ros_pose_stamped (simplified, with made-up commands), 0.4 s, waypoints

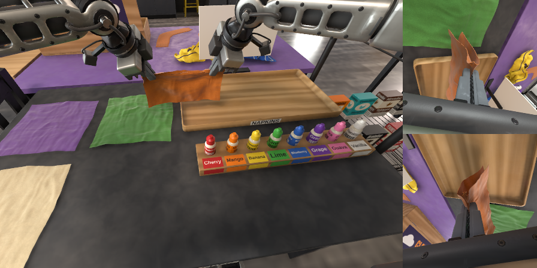R 600 -114 169, 46 26 -85, -88 0 -47, 3. L 600 71 169, 46 -26 -85, 88 -1 48, 3. Base. Head -8 48. Camera 118 -11 427, 66 -9 -74, -14 -99 0
right_pose: {position: {x: 0.5995, y: -0.1142, z: 0.1688}, orientation: {x: -0.701, y: 0.658, z: -0.082, w: 0.261}}
right_gripper: {position: 0.0026}
left_pose: {position: {x: 0.5999, y: 0.0707, z: 0.1692}, orientation: {x: 0.705, y: 0.654, z: 0.083, w: 0.261}}
left_gripper: {position: 0.0027}
base: {forward: 0.0000, left: 0.0000, turn_left: 0.000}
head: {pan: -0.138, tilt: 0.837}

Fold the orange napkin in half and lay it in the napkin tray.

right_pose: {position: {x: 0.6409, y: -0.1657, z: 0.1669}, orientation: {x: -0.695, y: 0.646, z: -0.121, w: 0.293}}
right_gripper: {position: 0.0056}
left_pose: {position: {x: 0.6410, y: 0.0190, z: 0.1675}, orientation: {x: 0.700, y: 0.640, z: 0.120, w: 0.294}}
left_gripper: {position: 0.0057}
head: {pan: -0.141, tilt: 0.835}
